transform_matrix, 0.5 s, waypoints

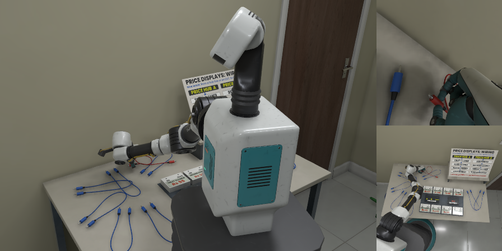R 205 -754 13, -35 1 -94, -1 -100 0, 1, tips 18 35 107, 19 57 108, 6 45 63, -10 43 56, -22 42 50. Base. Camera 291 712 899, -21 -88 -42, -98 22 2
matrix: 0.938 -0.013 -0.347 0.205 -0.012 -1.000 0.007 -0.754 -0.347 -0.002 -0.938 0.013; gripper: 0.001; thumb: 0.018 0.035 0.107; index: 0.019 0.057 0.108; middle: 0.006 0.045 0.063; ring: -0.010 0.043 0.056; little: -0.022 0.042 0.050
base: 0.000 0.000 0.000

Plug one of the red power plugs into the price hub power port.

matrix: 0.938 -0.013 -0.346 0.204 -0.012 -1.000 0.003 -0.754 -0.346 0.001 -0.938 -0.001; gripper: 0.000; thumb: 0.018 0.037 0.106; index: 0.019 0.055 0.108; little: -0.021 0.040 0.052
base: 0.000 0.000 0.001
